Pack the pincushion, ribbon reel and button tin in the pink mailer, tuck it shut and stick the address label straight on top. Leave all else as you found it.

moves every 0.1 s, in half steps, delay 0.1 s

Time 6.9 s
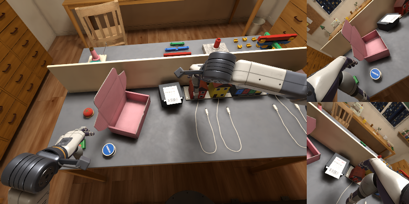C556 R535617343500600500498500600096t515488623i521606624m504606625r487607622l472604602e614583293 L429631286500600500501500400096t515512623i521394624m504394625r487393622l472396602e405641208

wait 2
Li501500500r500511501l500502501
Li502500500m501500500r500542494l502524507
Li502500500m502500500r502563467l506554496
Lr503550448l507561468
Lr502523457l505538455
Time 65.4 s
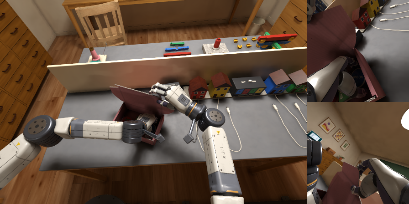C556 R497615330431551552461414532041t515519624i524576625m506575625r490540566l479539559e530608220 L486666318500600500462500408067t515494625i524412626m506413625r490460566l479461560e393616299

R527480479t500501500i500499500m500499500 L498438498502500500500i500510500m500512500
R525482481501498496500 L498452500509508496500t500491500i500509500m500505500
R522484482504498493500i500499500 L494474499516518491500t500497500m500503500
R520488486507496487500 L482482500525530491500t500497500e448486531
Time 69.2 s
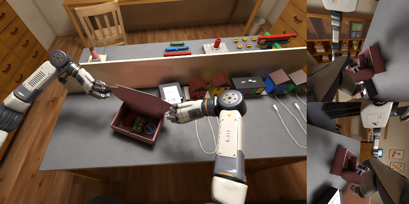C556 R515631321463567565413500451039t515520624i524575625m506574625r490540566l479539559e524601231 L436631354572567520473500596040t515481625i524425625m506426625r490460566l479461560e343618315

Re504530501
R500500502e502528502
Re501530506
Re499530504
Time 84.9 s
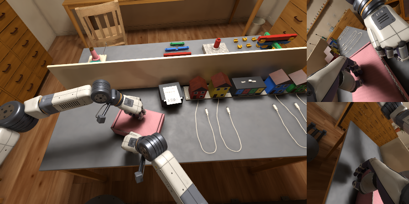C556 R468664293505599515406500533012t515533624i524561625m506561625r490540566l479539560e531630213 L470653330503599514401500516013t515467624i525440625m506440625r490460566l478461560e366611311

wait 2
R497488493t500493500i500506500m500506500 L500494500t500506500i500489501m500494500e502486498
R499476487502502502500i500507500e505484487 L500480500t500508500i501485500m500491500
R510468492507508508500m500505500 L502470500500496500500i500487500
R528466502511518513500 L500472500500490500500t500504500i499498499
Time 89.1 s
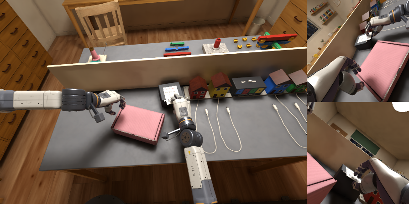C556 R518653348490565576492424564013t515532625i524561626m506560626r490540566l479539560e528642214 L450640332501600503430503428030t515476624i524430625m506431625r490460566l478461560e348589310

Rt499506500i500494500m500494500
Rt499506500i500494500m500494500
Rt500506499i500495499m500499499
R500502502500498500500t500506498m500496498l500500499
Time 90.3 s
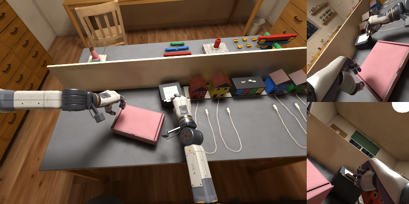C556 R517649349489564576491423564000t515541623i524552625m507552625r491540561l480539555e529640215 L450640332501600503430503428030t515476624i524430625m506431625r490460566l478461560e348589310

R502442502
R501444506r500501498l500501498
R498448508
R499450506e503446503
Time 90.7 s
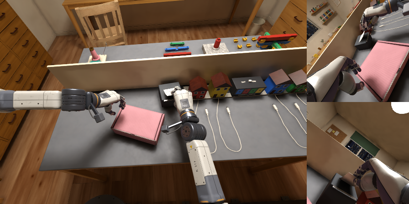C556 R517638349490564576491423564000t515542623i524552625m507552625r490540559l479540553e531628216 L450640332501600504430503428030t515476624i524430625m506431625r490460566l478461560e348589310

R496460501498496500500t502513495r500501499l500501499
R491472496498490500500
R478484487496480499500
R462486475496470499500r500501499
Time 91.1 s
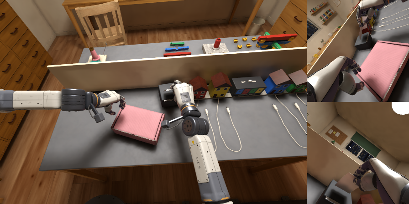C556 R516629350487565575489424564000t515542623i524552625m507552625r490541557l478541552e531623217 L449640332501600504430503428030t515476624i524430625m506431625r490460566l478461560e348589310

R443484461498460498500
R431484452498454498500
R427486451498452500500
R425488452498450500500
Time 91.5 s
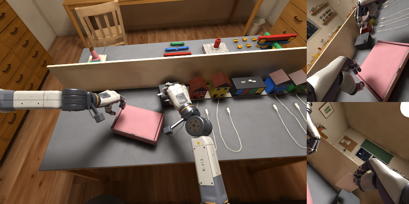C556 R505626342470567568471426560000t515542623i524552625m507552625r490542556l478541551e530630217 L450640332501600503430503428030t515476624i524430625m506431625r490460566l478461560e348589310

R425496452496450499500
R422500454496450499500
R424504456496450499500
R429504460498450500500
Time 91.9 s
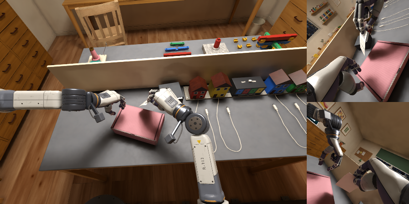C556 R488625332449568552451427548000t515542623i524552625m507552625r490542556l478541551e529632219 L450640332501600503430503428030t515476624i524430625m506431625r490460566l478461560e348589310

R443508469501454504500
R460510479503460507500
R478516489503472507500
R493516496503484507500
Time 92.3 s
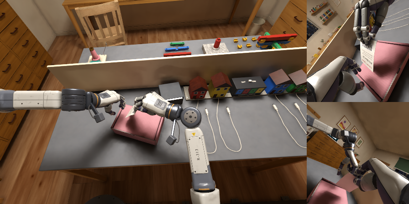C556 R475626324432566531440425527000t515542623i524552625m507552625r490542556l478541551e525636228 L450640332501600503430503428030t515476624i524430625m506431625r490460566l478461560e348589310

R498512500
R500506500500498502500
R500502500500498500500
hold
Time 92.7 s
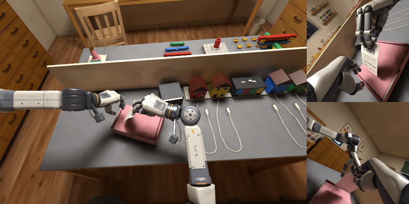C556 R474628323429564529440423524000t515542623i524552625m507552625r490542556l478541551e524637229 L450640332501600504430503428030t515476624i524430625m506431625r490460566l478461560e348589310

hold
hold
R500510500502496498500
R500522498504490499500
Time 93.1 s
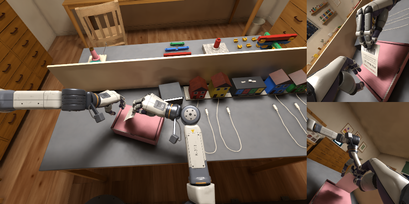C556 R474628323429564528440423523000t515542623i524552625m507552625r490542556l478541551e524637230 L450640332501600503430503428030t515476624i524430625m506431625r490460566l478461560e348589310

R504532499502492498500
R509536498
R513538495
R518536494 L502500498
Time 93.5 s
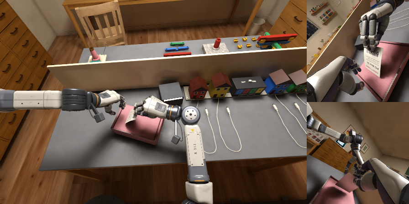C556 R475634323428564526438424519000t515542623i524552625m507552625r490542556l478541551e523639231 L450640332501600503430503428030t515476624i524430625m506431625r490460566l478461560e348589310

R520534494 L516506493498502498500
R520534494t502512496i497491496r499501499 L533514489497502497500
R518536494 L549524484497502495500
R517536496 L555530482e548510496
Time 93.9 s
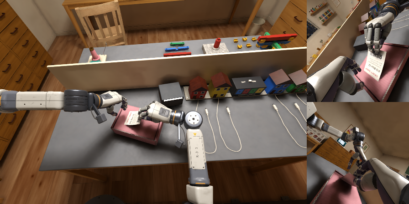C556 R478642322428564526438424519000t515541623i524552625m507552625r490542556l478541551e523642229 L453642331502600502430503429030t515476624i524430625m506431625r490460566l478461560e351590310

R513536495 L542534487502498500500
R511532496 L526534492503496505500
R506520499 L509532498
L502528498
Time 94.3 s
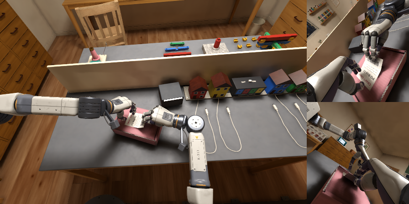C556 R482649321428564526439423519000t515541624i524552625m507552625r490543556l478541551e522645227 L462648328502600503431503428030t515476624i524430625m506431625r490460566l478461560e360592309

L500524500
Rt502510496i498493497m499494497 L500524500
Rt501503499i499498499m500498499 L500516500
Rt500499500i500501500m500501500 L498514500500500502500
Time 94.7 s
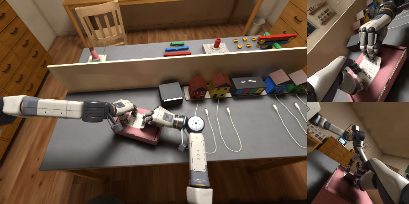C556 R482650321428564526438424519000t515541624i523552625m507552625r490543556l478541551e522645228 L462653328502600503431504428030t515476624i524431625m506431625r490460566l478461560e361595310

R500502500t500497500i500503500m500503500
Rt500495500i500505500m500505500 Li500500501
Rt501492500i500508500m500508500r500499504l500499502
Rt501491500l501498505 Lt501501501
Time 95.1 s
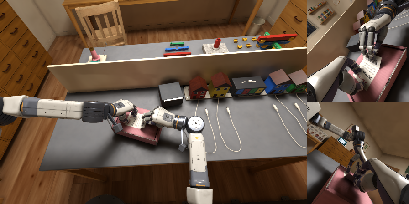C556 R482650320428565526438424519002t514538624i523554625m507555625r490543556l478541551e522645227 L462653328502600503431504428030t515475624i524431625m506431625r490460566l478461560e361595310

Rt501493500r500498507l500499504
Rt501495500r500500504
Rr500500503l500500502 Li500499500
Rt502499500r500500502
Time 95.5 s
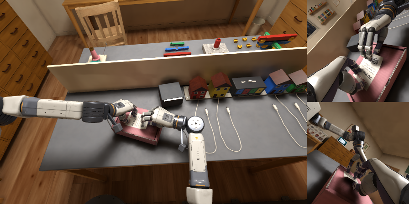C556 R481650320428564526438424519017t514528624i523561625m507561625r490541563l478540556e522645227 L462653328502600503431504428029t515475625i524431626m506431625r490460566l478461560e361595310

Rt502501501r500500502l501500502
Rr500500502
Rt501502501l501500502 Lt501502500
Rt501502500r500499501
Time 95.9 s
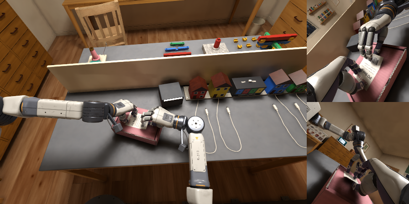C556 R482650320428564526438424519018t515528625i523561625m507561625r490541565l478540558e522645227 L462653328502600503431504428029t515475625i524431625m506431625r490460566l478461560e361595310

R502502502t501503500r500499501
Rl500499501 Li500498501
Rt501502500
hold
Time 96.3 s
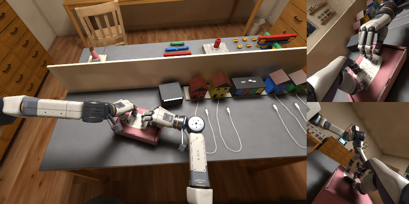C556 R482650320428565526438424519015t515531625i523561625m507561625r490540566l479539559e522645227 L462653328502600503431504428030t515476624i524431625m506431625r490460566l478461560e361595310

hold
R510498500 L498518500
R524492495 L498520500
R539488490
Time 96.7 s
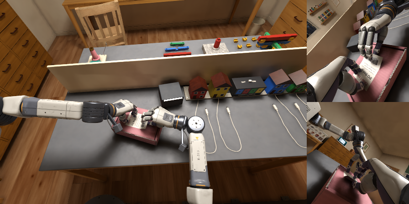C556 R482650320428565526438424519014t516531625i523561625m507561625r490540566l478539560e522645228 L462653328503600504431504428030t515476624i523431625m506431625r490460566l478461560e361595310

R550486487t500497499i500504500m500504500 L498520502
R550488487498502491500t500496498 Lt499502501
R543494489494500482500t499497499 Lt499500500
R534500493492500474500t499499500
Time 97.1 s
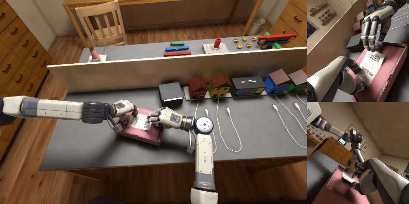C556 R490648317430566526437425520020t516529624i523564625m507564625r490540566l478539560e524642226 L463653327503600504431505428032t516476625i524429626m506431625r490460566l478461560e361595310

R532502495490500471500 Li500501500
R532500495490502471500 Lt499500500
R528502496492502474500
R521502497495500478500 L495514503i499502499
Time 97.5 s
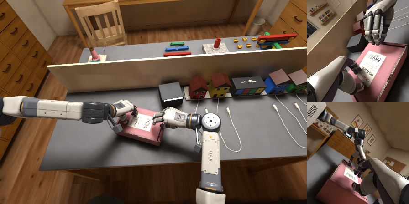C556 R498648315446581521422442525022t515528624i523565625m507565625r490540566l478539560e526634226 L463653327503600504431505428032t516476624i524429626m506431625r490460566l478461560e361595310

R516502500495500487500 L495508503t498500500
R510500500497500493500 Li499503499
L497506503
Li499502500
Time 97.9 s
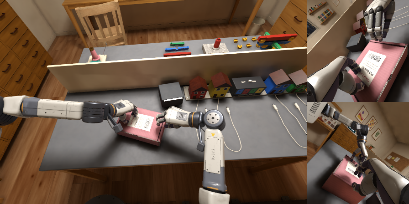C556 R501648315453586519418450526022t515528624i523565625m507565625r490540566l478539560e527632226 L462653328502600503431504428031t516476624i524430625m506431625r490460566l478461560e361595310

R500502502
Lt497500500i500501501
hold
R504506499
R515514497 L498508502t501500500
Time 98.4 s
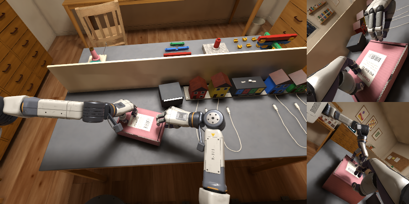C556 R501648314453586519418450526022t515528624i523565625m507565625r490540566l478539560e527632226 L462653328502600503431504428030t513476624i523432625m506431625r490460566l478461560e361595310

R519524496498498500500 Lt502500500
R511532498 Li500499500
R495528503 L505508497
R487514505 L518508494
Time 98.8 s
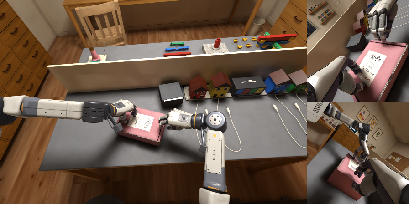C556 R504652314453587518417450526022t515528624i523565625m507565625r490540566l478539560e526633226 L462653328502600503431504428030t515476624i524432625m506431625r490460566l478461560e361595310

R487504505 L536508487
R493502503 L547508484i501497501e548502488
L553508481i501496501e553502485
Rt501503500 L556508480t506496500e555504484
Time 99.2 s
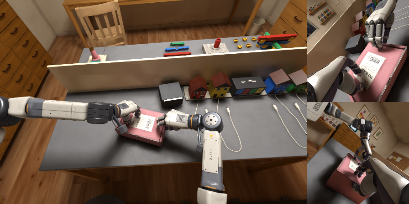C556 R502654314454587518417450526024t514525624i523565625m507565625r490540566l478539560e526634226 L467653326501600504431504428032t510479624i523434625m506431625r490460566l478461560e367595309

Rt502507499 L560508479t511492500i501493501e555514484
Rt503510499 L560508479t515488500e554530486
Rt503510499 L553508483t511491499e550536487
L546508486t508492498e544538487
